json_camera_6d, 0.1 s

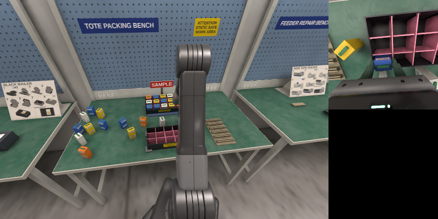R 149 112 885, 0 77 63, -99 9 -10, 49. Base. Camera 727, 0 -77 -63
{"arm": {"position": [0.149, 0.112, 0.885], "rotation": [0.134, 0.628, -0.766, -0.991, 0.087, -0.102], "gripper": 0.049}, "base": [0.000, 0.000, 0.000]}

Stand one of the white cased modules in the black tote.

{"arm": {"position": [0.149, 0.086, 0.865], "rotation": [0.134, 0.629, -0.766, -0.991, 0.087, -0.101], "gripper": 0.049}, "base": [0.000, 0.000, 0.000]}
